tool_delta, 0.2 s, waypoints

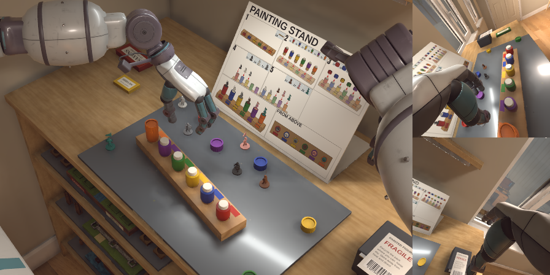R 325 596 623, 9 99 9, 82 -12 56, 119, tips 21 -14 152, 30 130 154, 6 130 155. L -45 893 975, -2 100 0, -93 -2 36, 56, tips 22 -20 153, 34 -96 154, 9 -96 154. Camera 997, 0 70 72, 100 0 0

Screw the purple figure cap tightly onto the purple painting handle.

R500500500t500500500i500500500 L493480509502499461499t500500500i500500500m500500500
